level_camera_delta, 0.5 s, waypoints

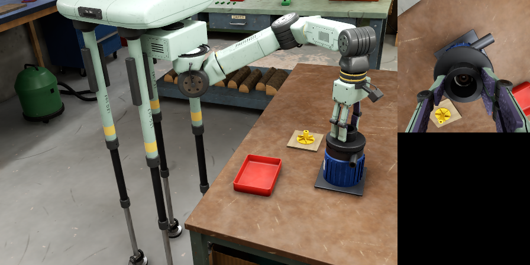R 358 584 976, 0 100 0, -82 0 -57, 53. Base. Camera 752, -4 50 87, 100 8 0

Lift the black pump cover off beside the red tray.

R501498499499376499490 B500500500
